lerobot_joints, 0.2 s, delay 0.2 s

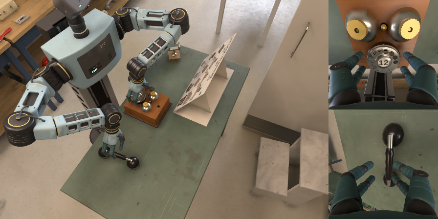R joints 118 51 -127 125 -96 85 144, 405 -255 958, 10 -33 -94, -27 90 -34, 40, tips 19 -28 131, 19 28 131, -19 28 131, -19 -27 131. L joints 98 30 -99 127 -80 79 14, 289 39 965, -14 -3 -99, 17 -99 1, 84, tips 19 50 131, 19 -50 131, -19 -50 131, -19 50 131. Torso joints 710. Base. Camera 876 -399 1953, -36 39 -85, 78 62 -5
{"right_j1.pos": 118.0, "right_j2.pos": 51.0, "right_j3.pos": -126.5, "right_j4.pos": 125.2, "right_j5.pos": -96.0, "right_j6.pos": 84.8, "right_j7.pos": 143.6, "right_grip.pos": 36, "right_thumb_x.pos": 18.7, "right_thumb_y.pos": -28.1, "right_thumb_z.pos": 131.1, "right_index_x.pos": 18.6, "right_index_y.pos": 28.4, "right_index_z.pos": 131.1, "right_middle_x.pos": -18.6, "right_middle_y.pos": 27.8, "right_middle_z.pos": 131.2, "right_ring_x.pos": -18.6, "right_ring_y.pos": -27.5, "right_ring_z.pos": 131.1, "left_j1.pos": 97.7, "left_j2.pos": 30.0, "left_j3.pos": -99.4, "left_j4.pos": 126.7, "left_j5.pos": -80.2, "left_j6.pos": 79.0, "left_j7.pos": 14.4, "left_grip.pos": 76, "left_thumb_x.pos": 19.0, "left_thumb_y.pos": 50.2, "left_thumb_z.pos": 130.7, "left_index_x.pos": 18.6, "left_index_y.pos": -50.3, "left_index_z.pos": 131.1, "left_middle_x.pos": -18.6, "left_middle_y.pos": -50.3, "left_middle_z.pos": 131.1, "left_ring_x.pos": -18.6, "left_ring_y.pos": 49.7, "left_ring_z.pos": 131.0, "t1.pos": 710.1, "forward.pos": 0.0, "left.pos": 0.0, "turn_left.pos": 0.0}

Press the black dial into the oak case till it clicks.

{"right_j1.pos": 118.0, "right_j2.pos": 51.0, "right_j3.pos": -126.5, "right_j4.pos": 125.2, "right_j5.pos": -96.0, "right_j6.pos": 84.8, "right_j7.pos": 143.6, "right_grip.pos": 37, "right_thumb_x.pos": 18.8, "right_thumb_y.pos": -28.1, "right_thumb_z.pos": 131.1, "right_index_x.pos": 18.6, "right_index_y.pos": 28.9, "right_index_z.pos": 131.0, "right_middle_x.pos": -18.6, "right_middle_y.pos": 27.3, "right_middle_z.pos": 130.7, "right_ring_x.pos": -18.6, "right_ring_y.pos": -27.4, "right_ring_z.pos": 130.9, "left_j1.pos": 98.5, "left_j2.pos": 39.5, "left_j3.pos": -95.1, "left_j4.pos": 131.0, "left_j5.pos": -70.7, "left_j6.pos": 83.0, "left_j7.pos": 9.5, "left_grip.pos": 74, "left_thumb_x.pos": 19.0, "left_thumb_y.pos": 49.8, "left_thumb_z.pos": 130.7, "left_index_x.pos": 18.6, "left_index_y.pos": -49.7, "left_index_z.pos": 131.0, "left_middle_x.pos": -18.6, "left_middle_y.pos": -49.9, "left_middle_z.pos": 131.1, "left_ring_x.pos": -18.6, "left_ring_y.pos": 49.6, "left_ring_z.pos": 131.0, "t1.pos": 710.1, "forward.pos": -0.1, "left.pos": 0.0, "turn_left.pos": 0.0}
